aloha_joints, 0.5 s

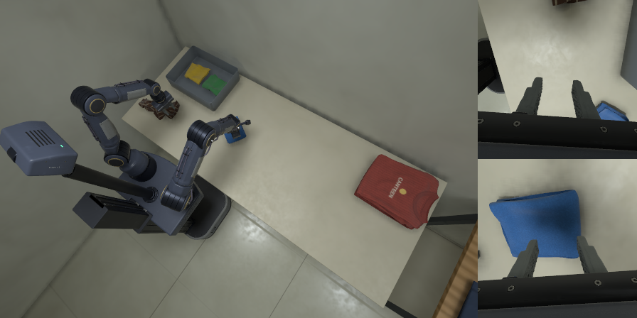R joints -11 56 -17 89 8 30 31, 553 -144 93, 13 18 -97, -58 -78 -22, 52. L joints -42 31 -48 110 3 48 76, 423 211 241, 0 0 -100, 99 -17 0, 40. Torso joints 589. Base. Camera 180 -630 1341, 18 28 -94, 56 -82 -13
[-0.728, 0.535, -0.845, 1.913, 0.054, 0.837, 1.323, 0.36, -0.194, 0.970, -0.293, 1.548, 0.148, 0.522, 0.534, 0.48, 0.589, 0.000, 0.000, 0.000]

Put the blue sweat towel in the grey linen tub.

[-0.728, 0.535, -0.845, 1.913, 0.054, 0.837, 1.323, 0.36, -0.159, 1.023, -0.276, 1.553, 0.153, 0.448, 0.513, 0.48, 0.589, 0.000, 0.000, 0.000]
